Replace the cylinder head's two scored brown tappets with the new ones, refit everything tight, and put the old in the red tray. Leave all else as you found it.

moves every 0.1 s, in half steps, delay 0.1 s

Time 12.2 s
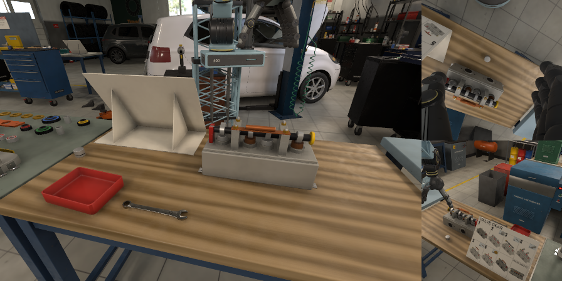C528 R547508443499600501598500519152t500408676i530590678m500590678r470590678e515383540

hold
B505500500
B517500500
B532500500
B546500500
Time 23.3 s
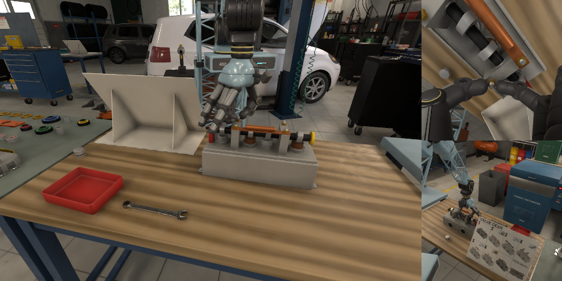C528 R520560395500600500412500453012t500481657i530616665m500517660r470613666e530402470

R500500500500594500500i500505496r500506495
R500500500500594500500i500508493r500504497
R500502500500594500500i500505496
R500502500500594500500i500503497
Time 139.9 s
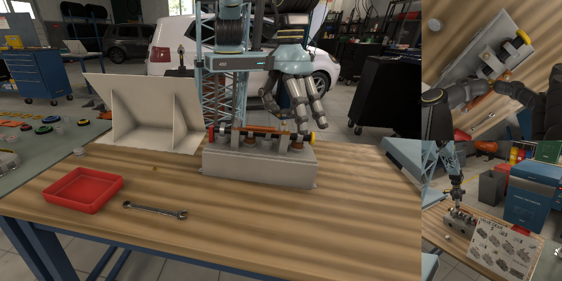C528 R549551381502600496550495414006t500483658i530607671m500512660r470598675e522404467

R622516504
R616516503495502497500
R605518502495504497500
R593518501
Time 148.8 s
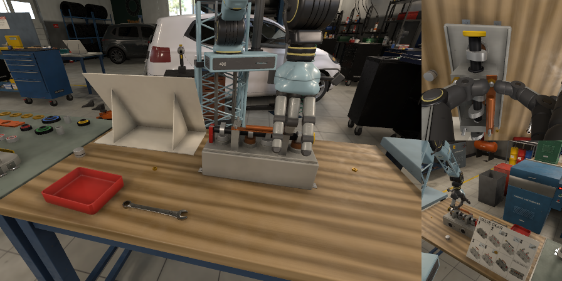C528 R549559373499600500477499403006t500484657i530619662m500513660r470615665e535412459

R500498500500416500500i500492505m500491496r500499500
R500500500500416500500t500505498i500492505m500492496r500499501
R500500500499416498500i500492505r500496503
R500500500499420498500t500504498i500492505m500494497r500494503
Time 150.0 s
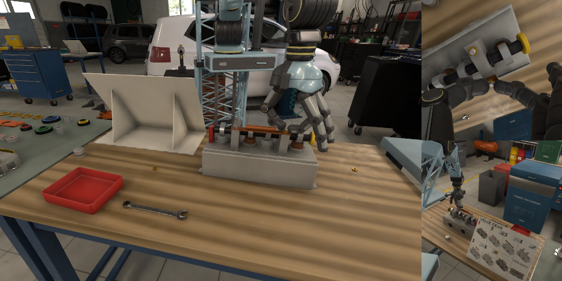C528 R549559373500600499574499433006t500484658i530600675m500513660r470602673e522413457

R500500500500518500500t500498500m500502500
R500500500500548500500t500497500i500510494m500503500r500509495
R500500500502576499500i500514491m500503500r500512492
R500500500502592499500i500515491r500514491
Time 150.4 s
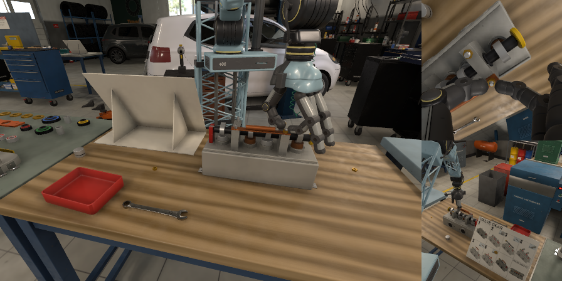C528 R549559373500600499556499417010t500482658i530604672m500515660r470609669e524413457

R500500500502594499500i500514490r500512491
R500500500500594500500i500512490r500508493
R500498500501594502500i500509493
R501500502501594502500r500505496
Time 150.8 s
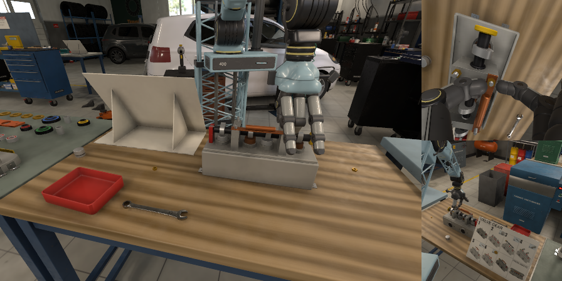C528 R549559373500600500492500400013t500481658i530621660m500517660r470620661e533412459

R500500500500594500500r500503497
R500502500500594500500i500501499r500503497
R500500500500594500500r500505496
R501502502502594499500r500503497
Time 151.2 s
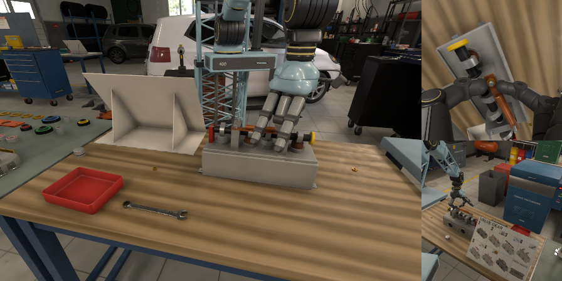C528 R549559373500600500431500428013t500481658i530624657m500517660r470619662e542412460

R500502500500588500500
R500502500500556500500r500505496
R500500500r500503497
R498500501500502500500
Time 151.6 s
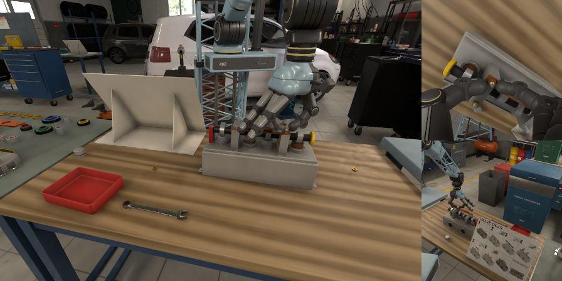C528 R550559373500600500405500470013t500481658i530625657m500517660r470620662e550414461

Rr500505496
Rt500502500m500498500
Rt500501500m500499500
R499500498500498500500t500503498i500498502m500495497r500503497
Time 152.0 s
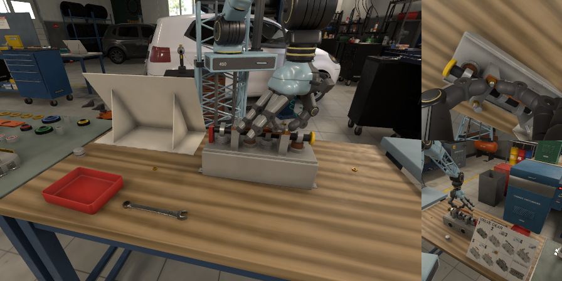C528 R549559373500600500405500470011t500482658i530625657m500516660r470621660e550413461

Rt500501500i500501500m500499500r500503497
R500500500500498500500
R501500502500494500500t500504498i500498502m500494497r500501499
R500498500500484500500t500500501i500499500m500499501r500504497
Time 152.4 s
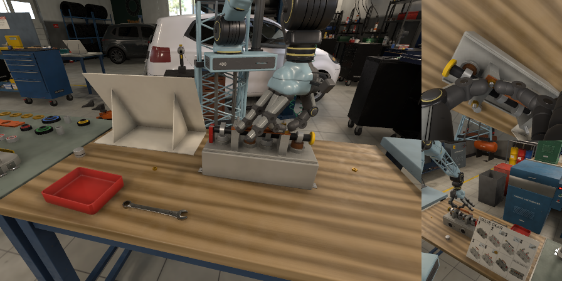C528 R549559373500600500405500469008t500483657i530625657m500514660r470621660e550414461

R500500500500456500500t500501500m500499500
R500498500500424500500t500503498i500499501m500493496r500501499
R500500500498408501500t500506496i500496503m500488493r500493506
R500498500498406501500t500506497i500494505
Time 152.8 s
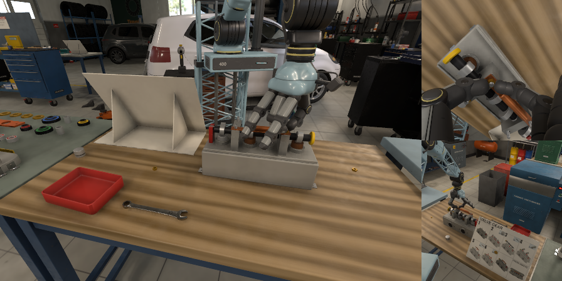C528 R549559373500600500424500435007t500484657i530620661m500514660r470623658e546413460

R501498502500406500500t500507497i500492506m500489494r500492506e448496495
R500498500500406500500i500492506r500491506
R498498501500404500500t500506497i500494504m500490495r500492505
R498498501500406500500t500505497i500495503r500492505
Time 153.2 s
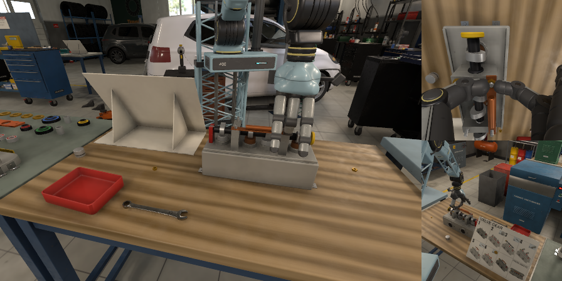C528 R550559373499600500481500402006t500484658i530611668m500513660r470611667e537412459

R498498501500406500500i500496503m500492496r500492505
R498498501499406498500t500504498i500495503m500493497r500492505
R497498500499406498500t500503498r500493504
R499498498500412500500i500499500m500494497
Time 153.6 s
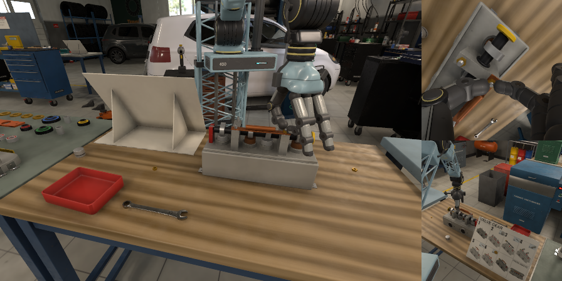C528 R550559373500600499547500412006t500484658i530605672m500513660r470602673e528413458

R499498498500444500500i500499501m500495497r500497501
R500500500500478500500t500502498i500498501
Ri500499500m500496498r500499500
Rt500502499i500504497r500501499
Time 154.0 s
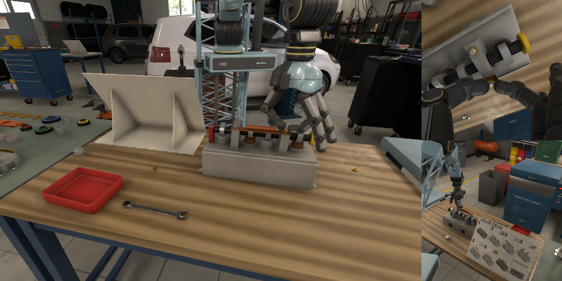C528 R549559373500600499574500433006t500484658i530604673m500513660r470598675e522413457

Rt500502499i500503498m500498498
Rt500501500i500499501m500499500
R500498500500502500500t500499500m500501500r500499501
R500498500500508500500r500499501
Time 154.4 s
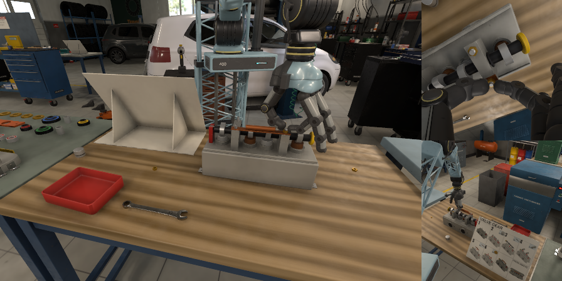C528 R549559373500600499574500433006t500484658i530604672m500513660r470599674e522413457

R500498500500518500500t500498500m500502500
R500500500500546500500t500497500i500507495m500504500r500510495
R500500500502576499500t500498500i500512492m500503500r500516490
R500500500502592499500i500513491r500516490
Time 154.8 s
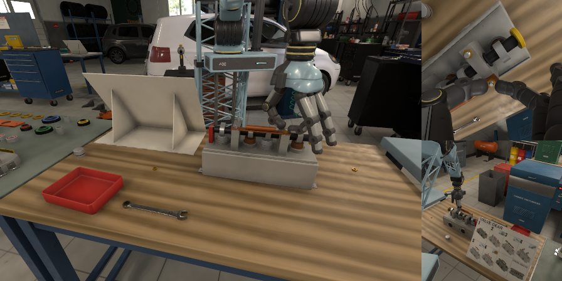C528 R549559373500600499557500418011t500482658i530606671m500516660r470604672e524413457

R500500500500594500500i500513490r500514490
R500500500500594500500i500510492r500511491
R501500502500594500500i500507494r500508493
R500500500500594500500i500504496
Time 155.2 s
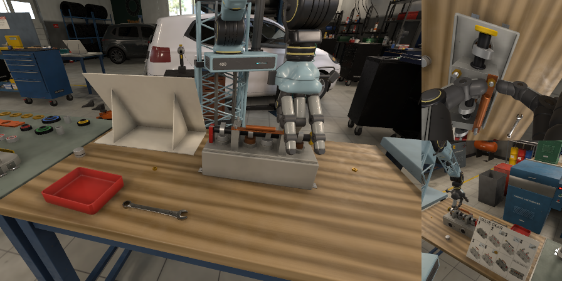C528 R549559373500600500492500400012t500481657i530622660m500517660r470621660e533412459

R500500500502594499500
R500500500502594499500
R500500500501594502500
R501500502501594502500
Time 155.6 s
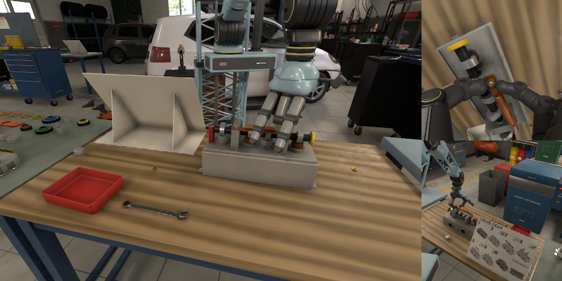C528 R549559373500600500431500427012t500481658i530624657m500517660r470624657e542412460

R500502500500588500500
R497502500500556500500
hold
R500500500500502500500
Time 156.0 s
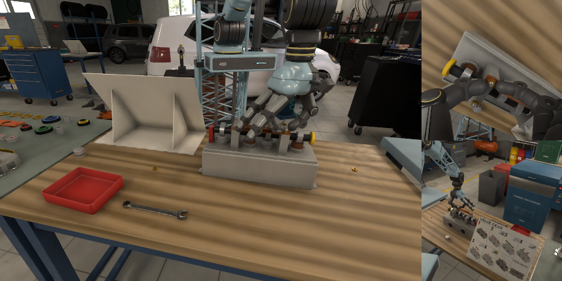C528 R549559373500600500405500470012t500481658i530624657m500517660r470624657e550414461

hold
R500500500t500502500m500498500
Rt500501500m500499500
R501500502500498500500t500503498i500498502m500494497r500498502
Rt500501500i500501500m500499500r500501500
R500500500500498500500m500499500
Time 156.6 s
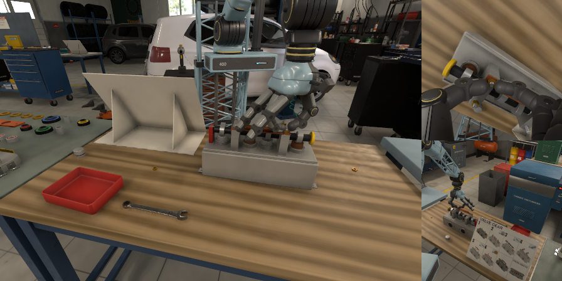C528 R549559373500600500405500470009t500482657i530624657m500515660r470624657e550414461

R500498500500494500500t500504499i500497503m500493497r500497503
R500500500500484500500t500509496i500493506m500485492r500494505
R500500500500456500500t500509495i500493506m500484491r500492507
R500500500498424501500t500506497i500492506m500489494r500490508e459494495
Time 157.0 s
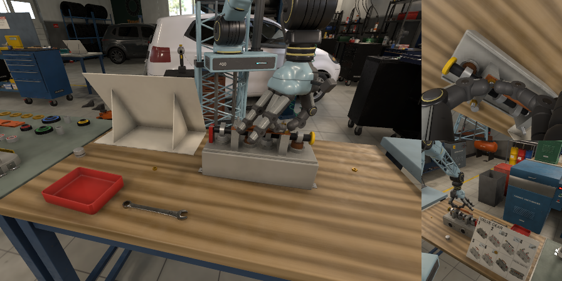C528 R549559373500600500408500462006t500484657i530620661m500514659r470619662e549413461

R500500500498408501500t500505497i500492506m500490495r500492506
R500500500500404500500i500492506
R500500500500406500500t500504497i500492505m500491495r500496502
R500500500500406500500t500504498i500492505m500492496r500498501
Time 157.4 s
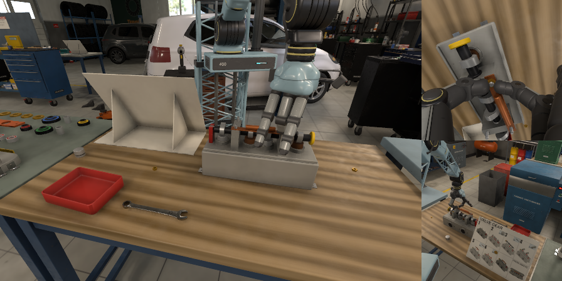C528 R549559373499600500450500413006t500484657i530611668m500513660r470610669e541413460

R500498500500406500500i500493504r500499501
R500498500500406500500i500492504r500495503
R500498500499406498500t500505498m500492496r500496503
R500498500499406498500i500494503r500498501
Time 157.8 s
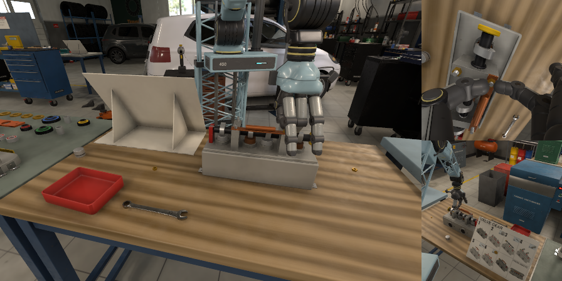C528 R549559373499600500515500401006t500484657i530601673m500513660r470606672e532412458

R500498500500406500500t500504498i500494503m500493496
R500500500500412500500r500502498
R500500500500442500500m500494497
Rt500503498i500499500
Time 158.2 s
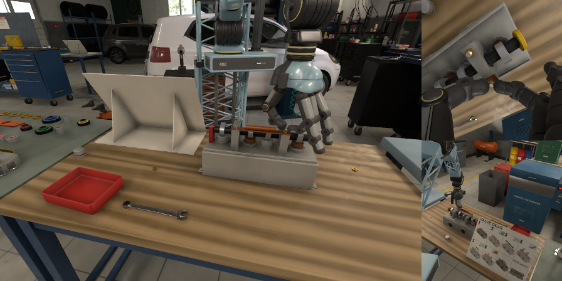C528 R549559373500600500571500430006t500484658i530595676m500513660r470601675e523413457

Rm500495497
Ri500502499r500508495
Rt500502499m500496498r500506497
Rt500501500i500501500m500499500r500501499
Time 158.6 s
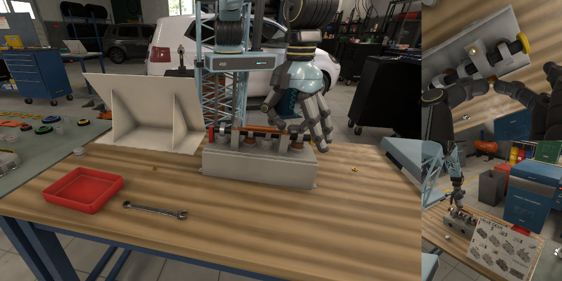C528 R549559373500600500574500433006t500484658i530595676m500513660r470603673e522413457

R500498500500502500500t500499500i500499501m500501500r500497502
R500498500500508500500i500498501
R500500500500518500500t500498500m500502500
R500500500500546500500t500497500i500512494m500504500r500508495
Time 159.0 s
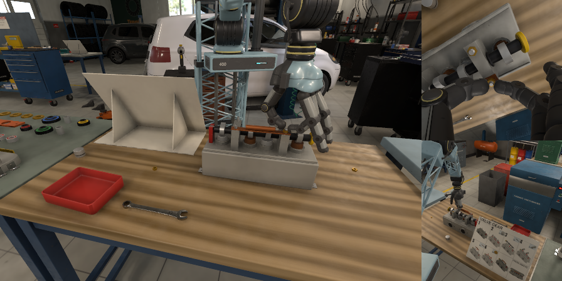C528 R549559373500600500572500431007t500483658i530595676m500513660r470603673e522413457

R500500500500576500500i500517491m500503500r500509494
R500500500500592500500i500517490r500515489
R500500500502594499500i500514491r500509493
R500500500502594499500i500512491r500509493
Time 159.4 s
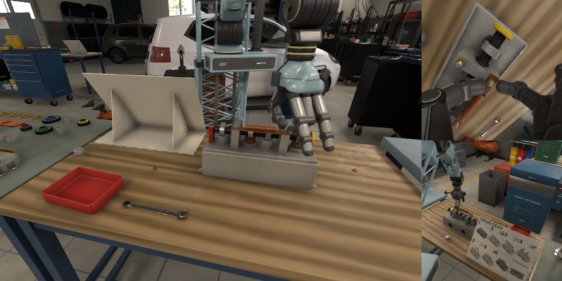C528 R550559373500600500526500403013t500481658i530612667m500517660r470614666e529413458

R498500501500594500500i500510491r500509493
R501500502500594500500i500507494
R501500502500594500500
R500500500500594500500r500502498
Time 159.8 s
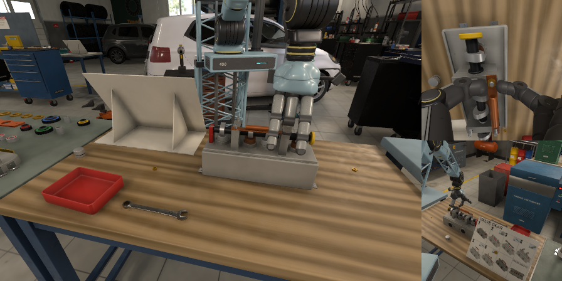C528 R550559373500600500459500409013t500481658i530624658m500517660r470623659e538412459

R500500500500594500500
R500500500502594499500r500503497
R500502500502588499500e532506504
R500502500500556500500
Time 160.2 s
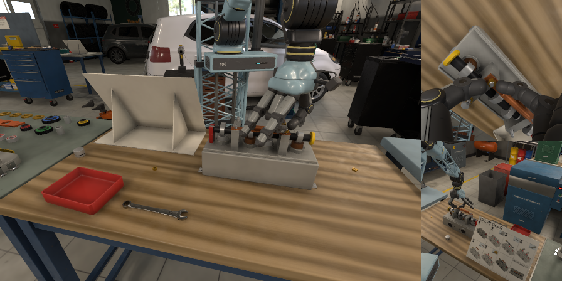C528 R549559373500600500415500447013t500481658i530625657m500517660r470622659e547413461

hold
hold
hold
Rt500503500m500496500r500503498
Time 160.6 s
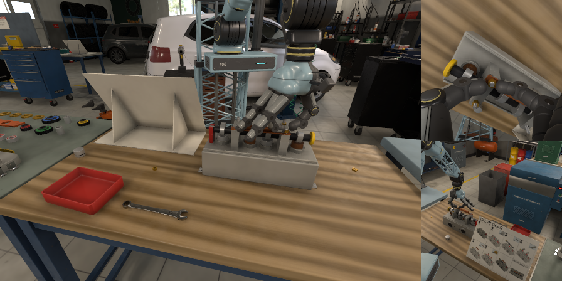C528 R550559373500600500405500470013t500481658i530625657m500517660r470622659e549413461

Rt500501500m500497499
Rt500506497i500497502m500491495r500499501
R500500500500498500500t500502500i500500499m500499500r500501499
R500498500500494500500t500501500i500500499m500496499r500499500
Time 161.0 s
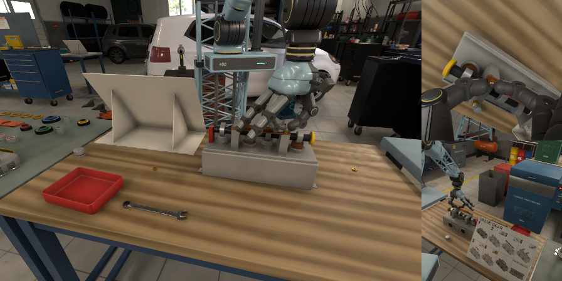C528 R549559373500600500405500469006t500484657i530623659m500513659r470624658e549413461

R500498500500484500500t500504498i500496504m500490495r500497503
R500500500500456500500t500507496m500486492r500494505
R501500502500424500500t500506496i500492506m500488493r500493505
R501500502500408500500t500507497i500492506m500488494r500492506
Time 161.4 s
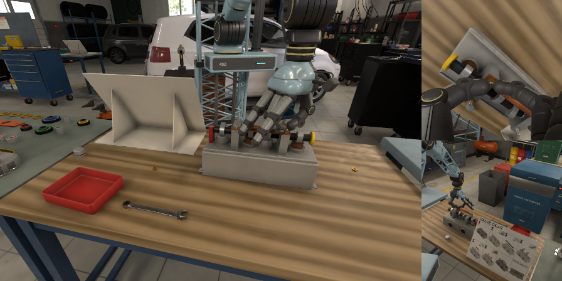C528 R549559373500600500414500450006t500484657i530620661m500513660r470618663e547413461

R501500502498404501500t500506497i500492506m500489494r500492506
R501498502498406501500t500505498i500492505m500490495r500492505
R500500500500406500500i500492505r500494504
R500500500500406500500t500504498i500492505m500491496
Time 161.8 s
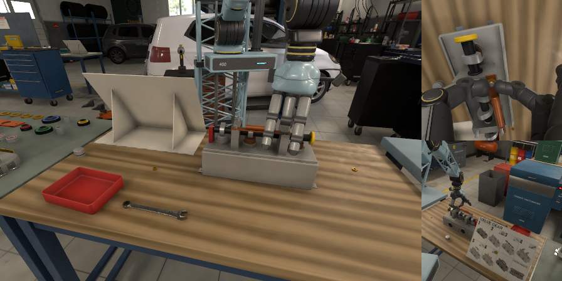C528 R549559373499600500465499406006t500484657i530609669m500513660r470607671e539412460

R500500500500406500500t500503498i500492505m500492496r500496502
R498500501500406500500i500492505m500493496r500497502
R498500501500406500500t500502499i500494503m500494497r500497501
R498498501500404500500i500497501r500498501
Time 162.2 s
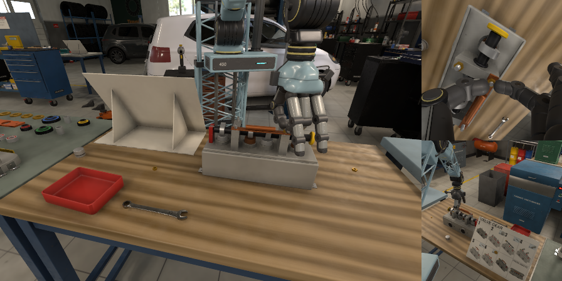C528 R549559373499600500532500405006t500484657i530600674m500513660r470604673e530412458

R500498500500412500500m500495497r500499500
R500498500500444500500r500498500
R500500500499478498500i500502499r500499500
R500500500i500503499
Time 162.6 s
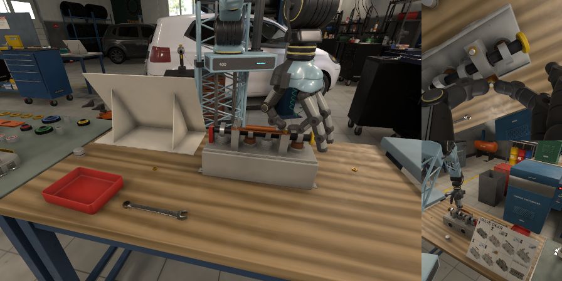C528 R549559373499600500573500432006t500484658i530598675m500513660r470601673e523413457

Rt500502499i500503498m500496498
Rt500501499m500497498
Ri500499500m500499500
R500500500500502500500t500499500i500498501m500501500
R500500500500508500500
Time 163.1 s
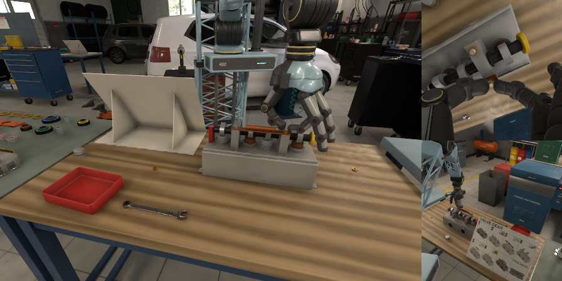C528 R549559373500600499574499433006t500484658i530600673m500513660r470601673e522413457

R500500500500518500500t500498500i500499501m500502500
R500500500500546500500t500497500i500511494m500504500r500510494
R500500500502576499500i500516490r500516490
R500498500502592499500i500516490m500502500r500518488
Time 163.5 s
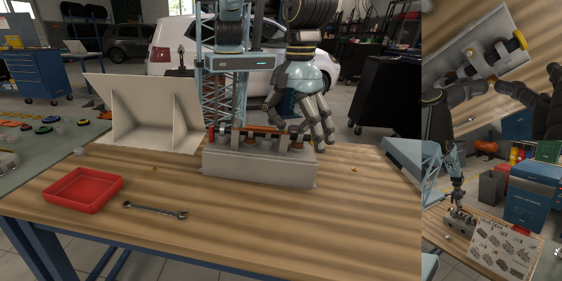C528 R549559373500600499567499426008t500483658i530599674m500514660r470601673e524413457

R500498500500594500500i500514490r500513490
R498500501501594502500i500510492r500508493e539498506
R500502500503594500500i500507494r500505496
R499502498502594499500
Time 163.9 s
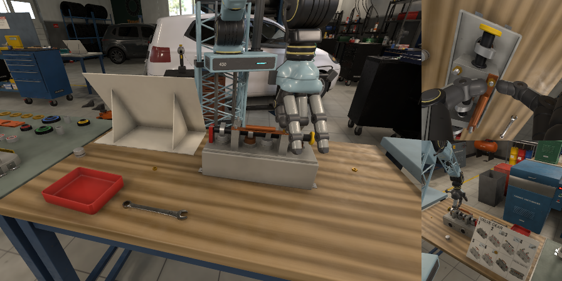C528 R549559373500600500501500400013t500481657i530620661m500517660r470621659e533412459

R500500500500594500500r500501499
R501498502500594500500i500501499
R501500502500594500500r500500499
R498502501500594500500
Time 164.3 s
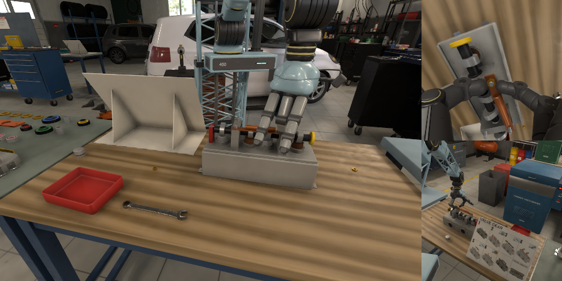C528 R550559373500600500438500422013t500481657i530624657m500517660r470622659e541413460

R498500501500588500500r500503497
R500498500501556502500r500503497
R499500498r500503497
R499500498500502500500r500503497
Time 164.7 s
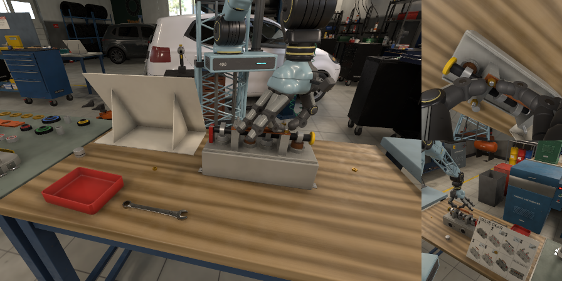C528 R549559373500600500406500467013t500481657i530624657m500517660r470620662e549413461

Rr500503497
Rr500503497
Rt500502501m500498500r500507494
Rt500505501m500496500r500508493
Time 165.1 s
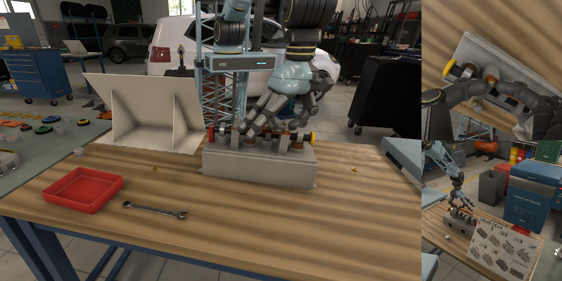C528 R549559373500600500405500470013t500481657i530624657m500517660r470617664e549413461

R500500500500498500500t500503499i500499502m500495498r500506494
Rt500501500i500501500m500499500r500505496
R500500500500498500500t500500499m500499499
R500500500500494500500t500503498i500497502m500493497r500502498
